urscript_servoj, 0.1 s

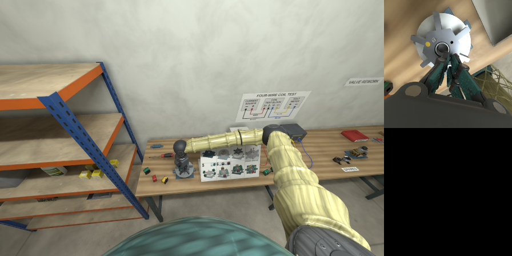R joints 72 36 80 112 69 78 140, 611 -54 85, 0 -1 -100, -88 -48 0, 7. Torso joints 847. Base. Camera 133 -18 883, 73 -15 -66, -21 -98 0
servoj([1.2631, 0.6363, 1.4034, 1.9508, 1.1981, 1.3539, 2.4491])
rq_move(238)
set_torso([0.847])
set_base([0.000, 0.000, 0.0000])

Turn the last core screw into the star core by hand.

servoj([1.2463, 0.6360, 1.4218, 1.9477, 1.1907, 1.3572, 2.6180])
rq_move(215)
set_base([0.000, 0.000, 0.0004])
